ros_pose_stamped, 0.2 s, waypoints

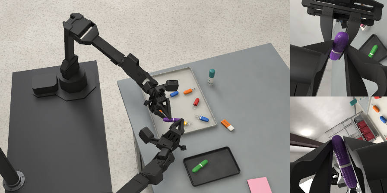R 471 12 208, 54 84 -6, -26 10 -96, 17. L 434 33 216, 35 -92 -15, -17 10 -98, 17. Camera 262 -794 1433, 6 61 -79, 99 -16 -4
right_pose: {position: {x: 0.4712, y: 0.0121, z: 0.2077}, orientation: {x: -0.662, y: 0.300, z: -0.100, w: 0.679}}
right_gripper: {position: 0.0172}
left_pose: {position: {x: 0.4345, y: 0.0329, z: 0.2161}, orientation: {x: -0.182, y: 0.737, z: -0.647, w: 0.078}}
left_gripper: {position: 0.0170}

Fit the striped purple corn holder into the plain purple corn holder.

right_pose: {position: {x: 0.4712, y: 0.0121, z: 0.2080}, orientation: {x: -0.662, y: 0.300, z: -0.100, w: 0.679}}
right_gripper: {position: 0.0125}
left_gripper: {position: 0.0124}
